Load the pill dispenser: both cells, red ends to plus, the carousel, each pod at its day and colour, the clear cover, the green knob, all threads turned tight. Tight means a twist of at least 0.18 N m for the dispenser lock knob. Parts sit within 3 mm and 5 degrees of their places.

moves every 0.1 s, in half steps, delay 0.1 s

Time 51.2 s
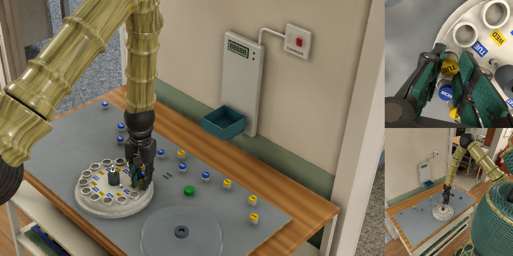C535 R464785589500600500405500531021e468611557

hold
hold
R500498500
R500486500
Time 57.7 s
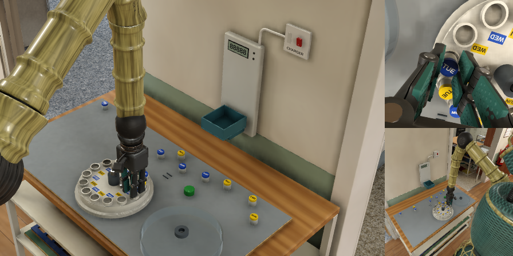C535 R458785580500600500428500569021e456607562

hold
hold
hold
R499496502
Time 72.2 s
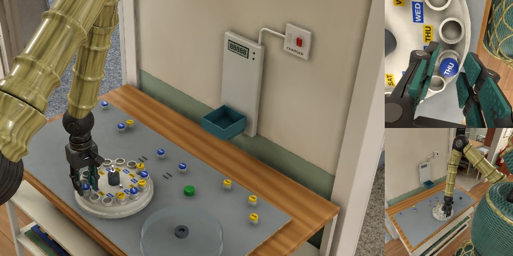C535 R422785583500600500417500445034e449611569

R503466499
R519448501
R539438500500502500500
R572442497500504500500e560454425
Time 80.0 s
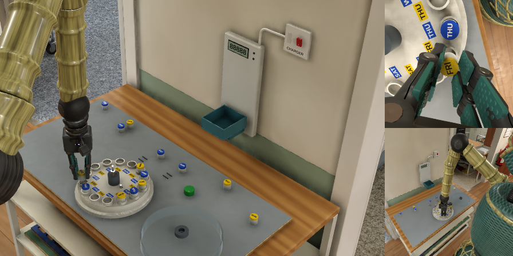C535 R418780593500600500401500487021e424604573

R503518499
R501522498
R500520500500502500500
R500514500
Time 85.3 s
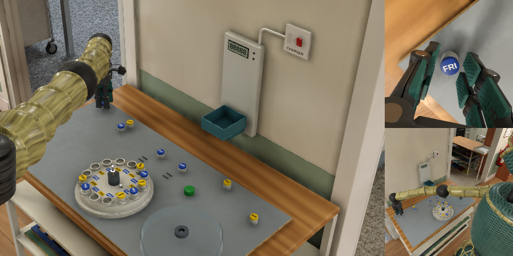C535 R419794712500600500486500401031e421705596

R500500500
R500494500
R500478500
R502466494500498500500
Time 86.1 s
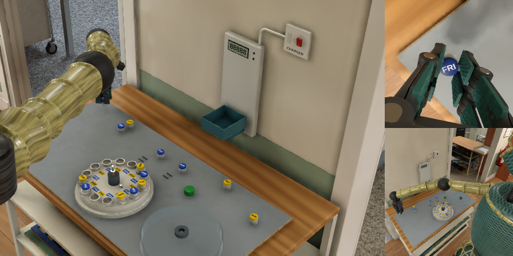C535 R419787708501600501489501401021e436694594

R500488411499472502500e611450454
R500488396499462502500e606448450
R500488385498452503500e603448444
R500488375496448502500e596452439
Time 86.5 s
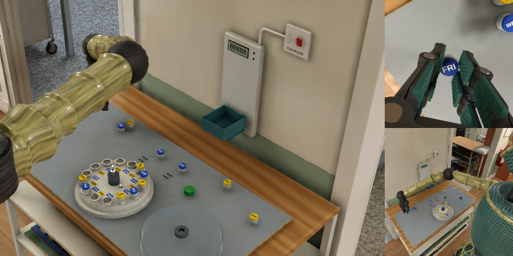C535 R419784690501600501509501400021e460682585

R500486367497446501500e591456436
R500484367497444501500e581456437
R501484370497444501500e574464437
R500488367497444501500e566466438
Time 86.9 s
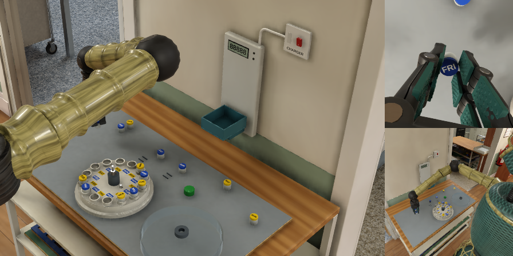C535 R419781662501600501547501412021e479671571

R500488367497444501500e562466436
R501486370497444501500e558466435
R499488369497446501500e552470436
R499488376497452501500e543476442
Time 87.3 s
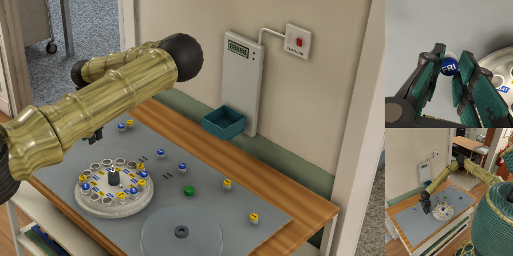C535 R419779634500600501579500439021e493663557

R500490385497458501500e540478445
R501492405497470501500e530482455
R499500427497482501500e521492468
R499514456e514504483
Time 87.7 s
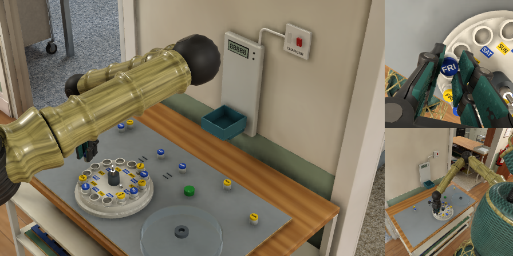C535 R419776610500600501594500465021e502658546

R500524478498496499500
R500518493
hold
hold
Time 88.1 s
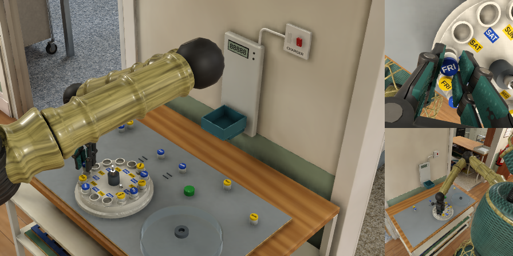C535 R419780603500600500595500469021e503659544

hold
hold
hold
R502500501
hold
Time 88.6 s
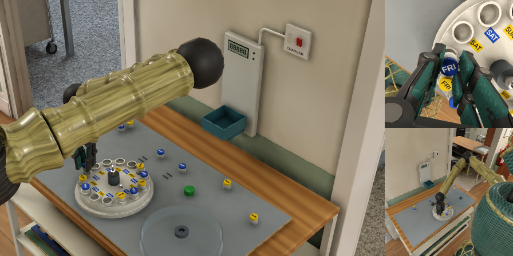C535 R419780603501600500595500469021e503659544

hold
R498502499
R498508499
R499516502
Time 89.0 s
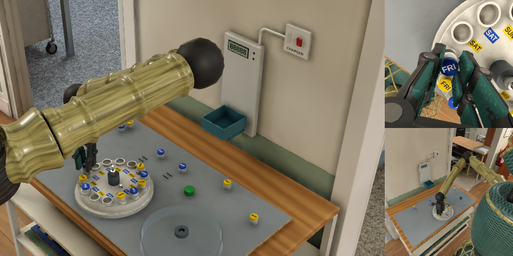C535 R419780603500600500595500469021e503659544

R499520502
R500520500
R500514500
R500508500502500501513e505512496
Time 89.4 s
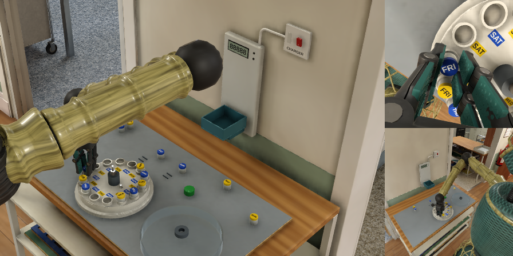C535 R419785603500600500595500469021e503661546

hold
hold
hold
R497496501
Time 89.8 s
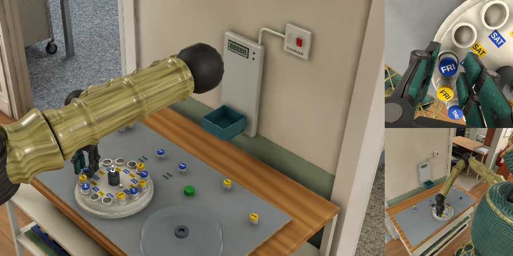C535 R419785603500600501595500469034e503663545

R497486501
R500470500
R513452499498502499500e509470480
R526442498e515466467
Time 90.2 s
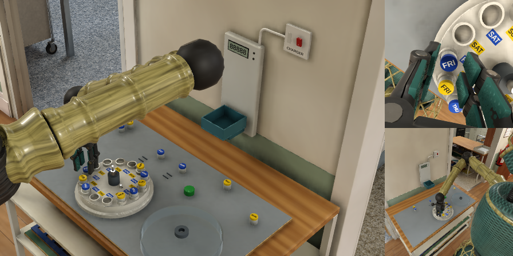C535 R420781603500600501595500469034e503660544

R546446500500504500500e522464452
R565456500500506500500e530472441
R590472498499508502500e535484430
R606488497499510502500e540494423
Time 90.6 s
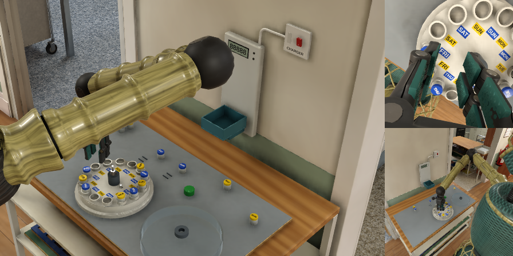C535 R431770603500600500594500465034e508653534

R616500499500512500500e536500425
R619506498500512500500e532506427
R619514498501512498500e529512432
R618520497499512497500e527516439
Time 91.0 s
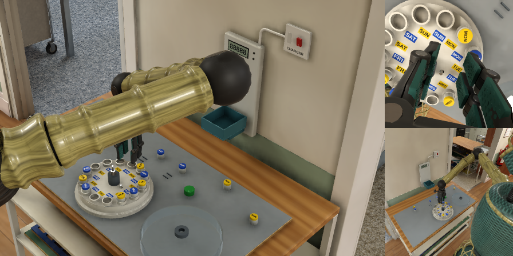C535 R457770603499600500590501457034e516653518

R618526497498514499500e522522450
R618528497500514500500e518522455
R615526498501512498500e515520460
R615526498501512498500e512524467
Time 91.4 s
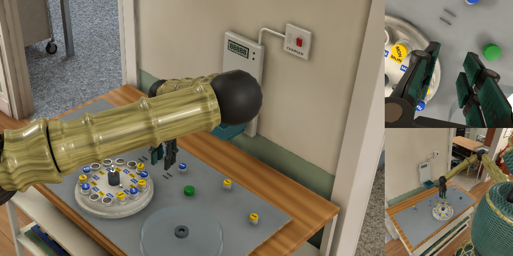C535 R482776602499600500586501449034e521658506

R616528499501512498500e511524469
R615528498501512498500e508524477
R610526497499512497500e507524483
R605524498499510497500e505522489
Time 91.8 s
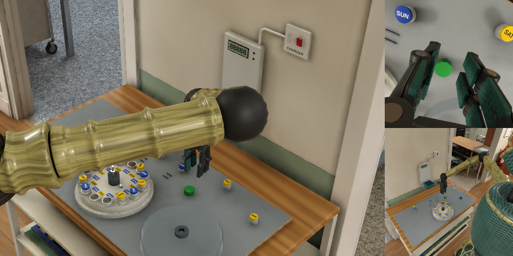C535 R508782602499600500581501441034e524663499

R589520500501506498500e503518495
R573518499500504500500e502516497
R552512499e502516497
R535506502
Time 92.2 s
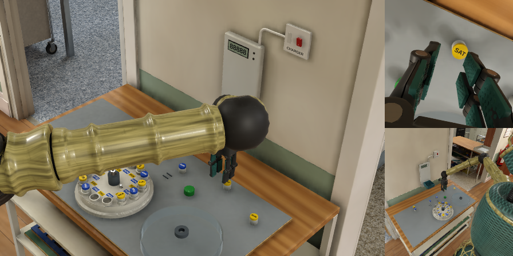C535 R526786601499600500578500437034e524667497

R516504501
R502500501501500498500
hold
hold
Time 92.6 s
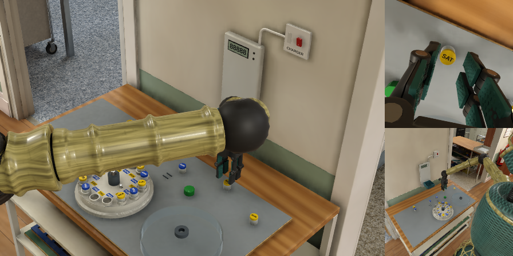C535 R530787602500600500578500437034e525669497

hold
hold
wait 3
R498514503
R497528505
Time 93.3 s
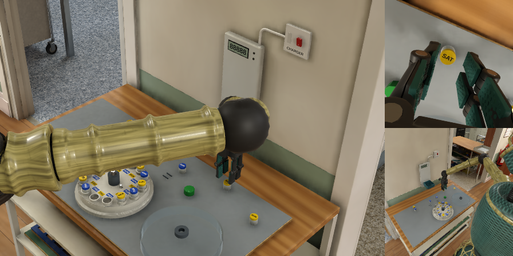C535 R529787602500600500578500437034e525669497

R498532503
R499526502
R498520499
R498512499500500500482
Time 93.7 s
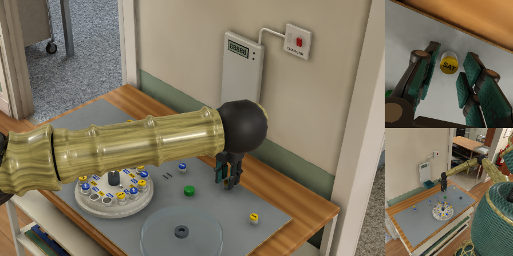C535 R529793602500600500578500437034e524671500

hold
R499500502
hold
R499496502
R499484502
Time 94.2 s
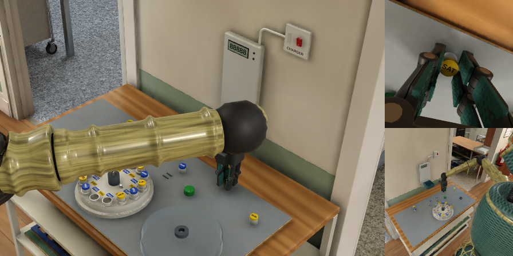C535 R529795602500600500578500437021e524672500

R496470499e503492485
R481460499
R462458503
R437462508
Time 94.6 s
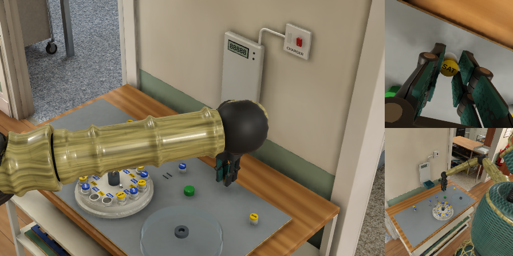C535 R527789602500600500578500437021e524670498

R414468510500502500500
R397470510e493474517
R386468512499504502500e492478523
R383468513e489476531
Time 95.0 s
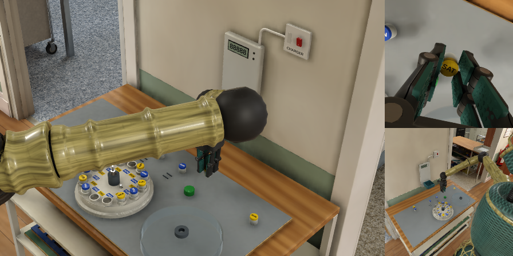C535 R510782604500600501577500437021e523663500

R383468513500504500500e487472534
R381470512e484476542
R381468512499502502500e483476544
R381468512499504502500e479476549
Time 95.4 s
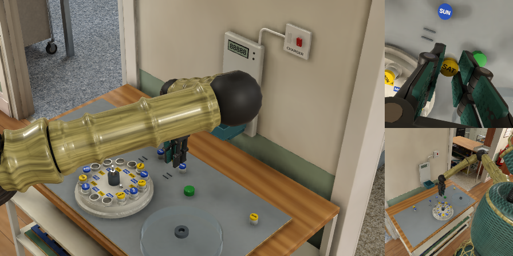C535 R485775607501600501576500435021e521658507

R383468513e476478554
R385470514499502502500e474478557
R384472511499504502500e470482562
R390480510e469486561
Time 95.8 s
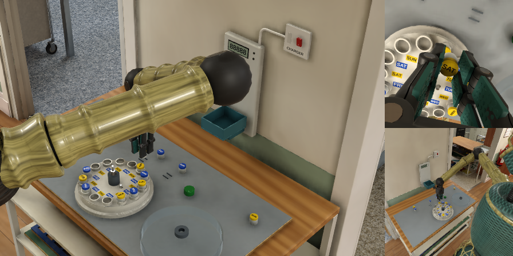C535 R460768609500600500574500433021e515652519

R396492512500502500500e466492564
R404518510500502500500e467508567
R412538509e466520569
R428550507501502503500e469528561
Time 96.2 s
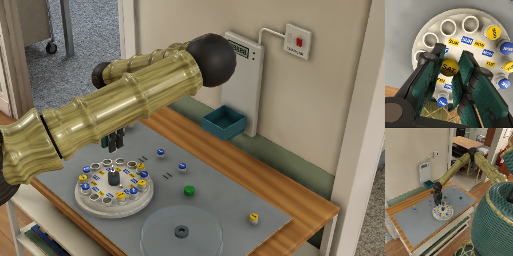C535 R437767611501600500573499431021e508651534

R448550506e475532548
R469544503e487532530
R486532500e489522519
R494518501e497512508
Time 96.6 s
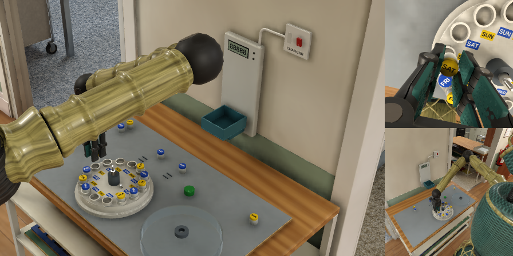C535 R425778612500600500572500430021e503657544

Re498506503
R500498500
hold
hold
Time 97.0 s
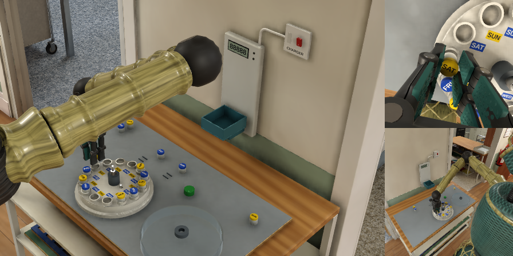C535 R424780612499600500572500431021e502659545

hold
R500500500
R501500498
hold
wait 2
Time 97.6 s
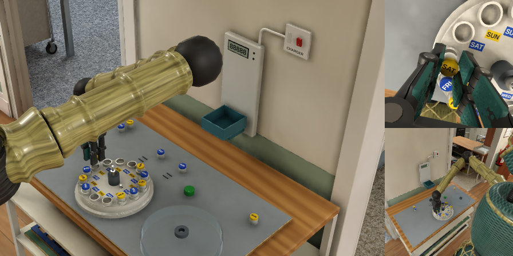C535 R425780612499600500572501431021e502658545

R500508500
R500518500498502499500
R500522500
R500522500e498518506
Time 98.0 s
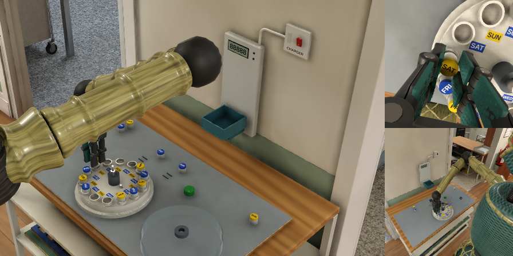C535 R425783612500600499571500430021e502659546

R498516499e501516503
R498508499503500499513
hold
R500502500500500500500
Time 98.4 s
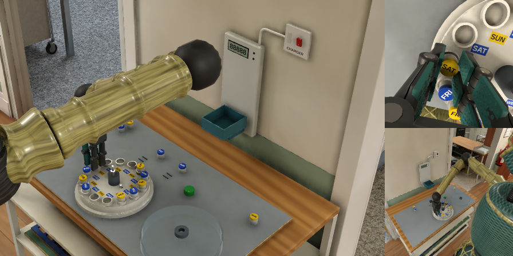C535 R425785612500600501571500430026e502662547

hold
R500496500
R498484499
R502472501
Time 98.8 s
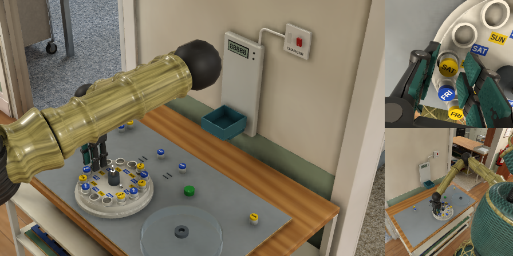C535 R425785612500600500571500430034e502662547

R513466509e507482486
R529468517500502500500e511486481
R551482527500506500500e516496477
R569496537500510500500e513502480
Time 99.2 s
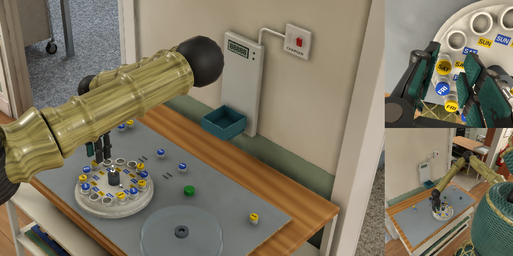C535 R429778615500600500570500429034e503658544

R584506544500514500500e516512480
R587510546500514500500e514516483
R591514547500514500500e511518488
R589518548500516500500e508522491
